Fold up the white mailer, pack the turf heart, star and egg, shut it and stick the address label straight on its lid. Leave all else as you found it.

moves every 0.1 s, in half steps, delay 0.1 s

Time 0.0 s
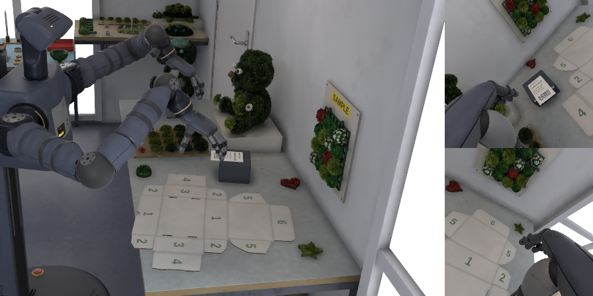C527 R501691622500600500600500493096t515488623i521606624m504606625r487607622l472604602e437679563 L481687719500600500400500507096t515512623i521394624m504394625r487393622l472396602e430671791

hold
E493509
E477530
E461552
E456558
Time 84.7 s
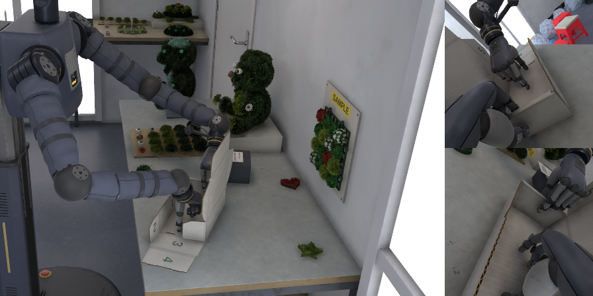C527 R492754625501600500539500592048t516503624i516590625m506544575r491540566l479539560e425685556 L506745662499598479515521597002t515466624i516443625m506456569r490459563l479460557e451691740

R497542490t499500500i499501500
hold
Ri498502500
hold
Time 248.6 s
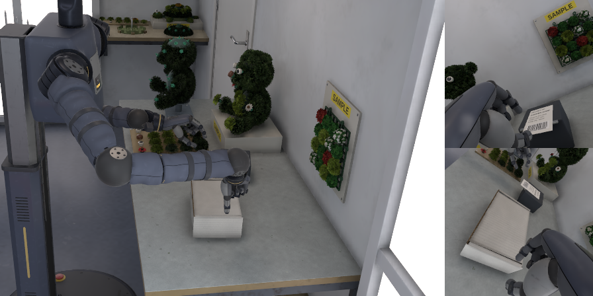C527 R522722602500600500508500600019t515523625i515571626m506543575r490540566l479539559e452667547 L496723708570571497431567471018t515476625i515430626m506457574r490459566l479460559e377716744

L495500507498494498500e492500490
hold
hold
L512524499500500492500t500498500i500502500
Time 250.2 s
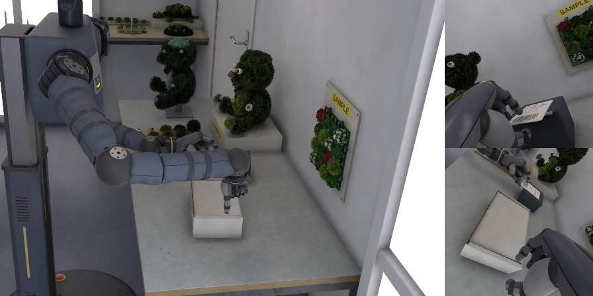C527 R522722603500600500508500600019t515523625i515571626m506543575r490540566l479539559e452667547 L510738710582557500446577465014t515473624i516433625m506457575r490460566l479460559e386720738

Lt500496500i500504500
Lt500496500i501504500
Lt500497500i501504500
Lt500497500i500504500
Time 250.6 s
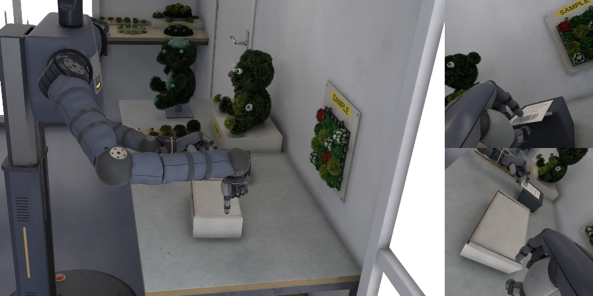C527 R522723602500600500508500600019t515523625i515571626m506543575r490540566l479539559e452667547 L510738710582557500446577466007t515469624i516437625m506457575r490460566l479460559e386720738

Lt500497500i500504500
Lt500496500i500504500
Li501504500
Lt500496500i501504500
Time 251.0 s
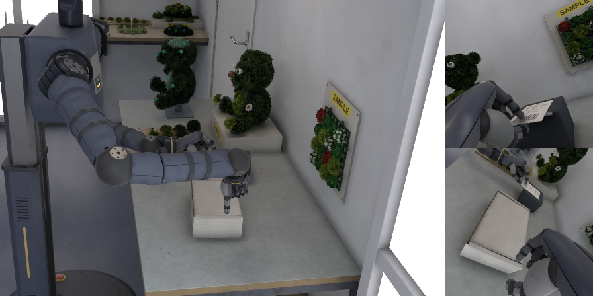C527 R522723602500600500508500600019t515523625i515571626m506543575r490540566l479539559e452667547 L510738710582557500446577466000t515465624i516442625m506457575r490460566l479460559e386720738

Lt500496500i501504500
Li500501500
Lt500497499i500504499m500500499
Lt501491497i501511496m500500497r500500498l500500498
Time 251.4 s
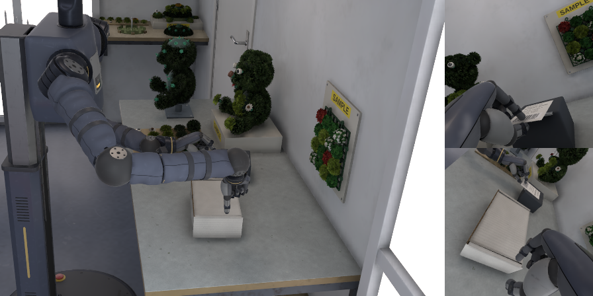C527 R522722602500600500508500600019t515523625i515571626m506543575r490540566l479539559e452667547 L510738710582557500446577466000t515462625i516444626m506457575r490460566l479460559e386720738

Lt502485494i503517493r500500497
Li503517493m500500497l501500497
Lt501485495i503517493m500500497r500500497
Lt501487495m500500497r500500497l501499498
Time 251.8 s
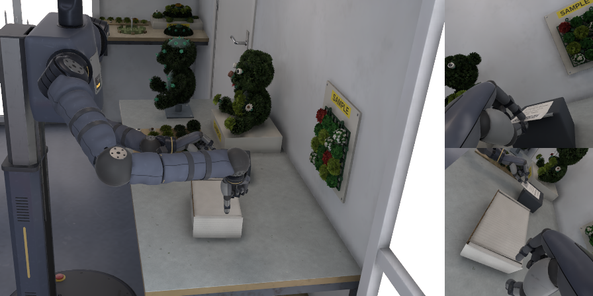C527 R522722602500600500508500600019t515523625i515571626m506543575r490540566l479539559e452667547 L510738710582557500447577466000t516459623i517445625m506456571r490460563l479460557e386720738

Li503517493m500500497l500500498
Lm500500497r500500497l500500498
Lm500500497l500500498
L500502500
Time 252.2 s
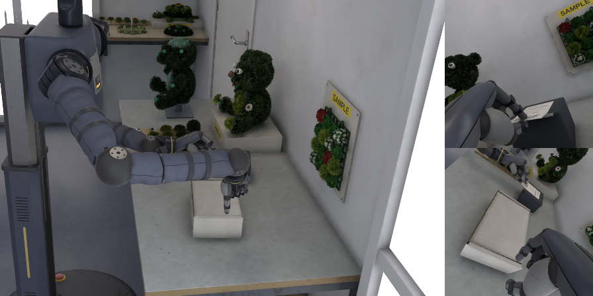C527 R522722603500600500508500600019t515523625i515571626m506543575r490540566l479539559e452667547 L510738710582557500447577466000t516458623i520446625m506456567r490460560l479460554e386720738

L500488500m500500497r500499497l500499498e503498512
R503500505 L500470500e507496521
R512500526500496500500 L498458498e501498514
R520500553500492500500 L496452499t502488495i499515493m500499498r500499499l500499499
